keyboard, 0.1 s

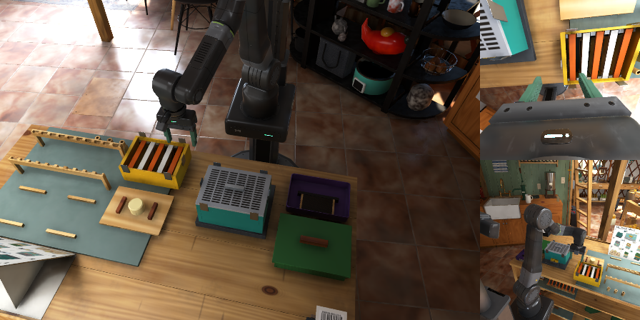R -200 840 776, 1 100 0, -98 1 21, 74. Base. Camera 1893, -1 77 64, 100 1 0

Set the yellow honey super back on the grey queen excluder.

> a5 f9 w6
